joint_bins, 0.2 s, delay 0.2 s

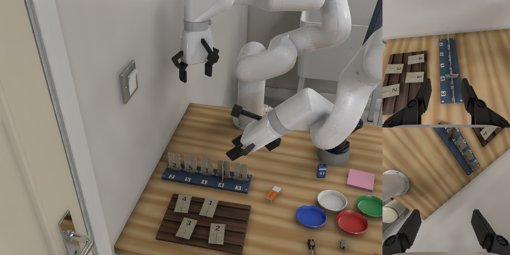R joints -54 -65 22 153 29 89 -129, 281 -368 1068, 12 10 -99, 99 -11 11, 89. L joints 44 7 19 149 18 -22 -18, 340 -112 953, 40 -59 -70, -85 -52 -5, 56. Camera 1043 589 1740, -49 -64 -58, -78 63 -4

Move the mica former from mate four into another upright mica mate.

128 128 128 128 128 128 128 255 129 139 128 126 128 113 132 160
